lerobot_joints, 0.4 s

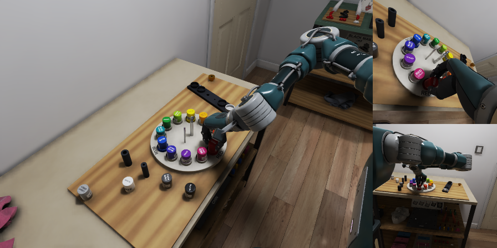R joints 75 54 -98 135 32 -89 102, 432 -130 68, 1 1 -100, 96 -27 0, 22, tips 15 26 124, 25 63 126, 6 64 126, -10 43 56, -22 42 51. Torso joints 693. Base. Camera 233 289 609, 42 -57 -71, -82 -58 -1
{"j1.pos": 74.7, "j2.pos": 53.6, "j3.pos": -97.9, "j4.pos": 135.0, "j5.pos": 32.1, "j6.pos": -89.3, "j7.pos": 102.2, "grip.pos": 23, "thumb_x.pos": 15.1, "thumb_y.pos": 26.4, "thumb_z.pos": 124.4, "index_x.pos": 24.7, "index_y.pos": 63.3, "index_z.pos": 125.9, "middle_x.pos": 5.9, "middle_y.pos": 64.2, "middle_z.pos": 125.5, "ring_x.pos": -9.7, "ring_y.pos": 43.3, "ring_z.pos": 55.6, "little_x.pos": -21.9, "little_y.pos": 41.6, "little_z.pos": 50.7, "t1.pos": 692.8, "forward.pos": 0.0, "left.pos": 0.0, "turn_left.pos": 0.0}

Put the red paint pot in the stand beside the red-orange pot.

{"j1.pos": 74.1, "j2.pos": 53.6, "j3.pos": -98.2, "j4.pos": 134.7, "j5.pos": 31.4, "j6.pos": -88.9, "j7.pos": 102.3, "grip.pos": 8, "thumb_x.pos": 17.0, "thumb_y.pos": 44.6, "thumb_z.pos": 118.6, "index_x.pos": 22.4, "index_y.pos": 53.7, "index_z.pos": 122.2, "middle_x.pos": 6.1, "middle_y.pos": 56.0, "middle_z.pos": 121.8, "ring_x.pos": -9.8, "ring_y.pos": 43.5, "ring_z.pos": 55.5, "little_x.pos": -21.4, "little_y.pos": 41.4, "little_z.pos": 51.0, "t1.pos": 692.8, "forward.pos": -0.1, "left.pos": -0.1, "turn_left.pos": 0.0}
